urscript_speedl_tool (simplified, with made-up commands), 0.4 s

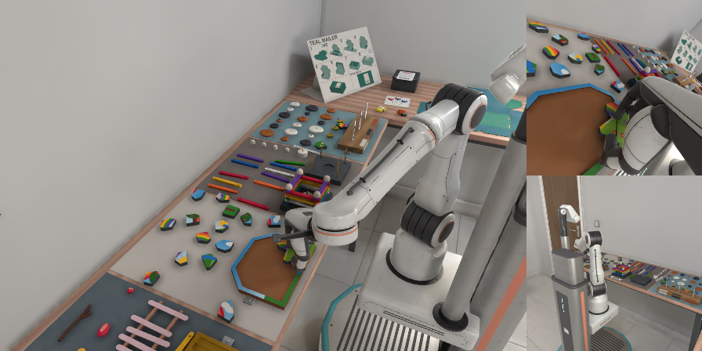R 70 768 731, -11 99 6, -16 -8 98, 18, tips 24 38 155, 24 93 157, 9 63 89, -14 60 80, -31 59 72. Camera 787, -1 57 82, 100 1 0

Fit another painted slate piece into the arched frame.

speedl(in_tool([-0.005, 0.004, 0.005, 0.00, 0.00, 0.00]), a=5)
rq_move(217)
set_thumb([-0.003, -0.034, 0.010])
set_index([-0.003, 0.030, 0.012])
set_middle([0.000, -0.002, 0.000])
set_ring([0.000, -0.003, 0.001])
set_little([0.000, 0.000, 0.000])
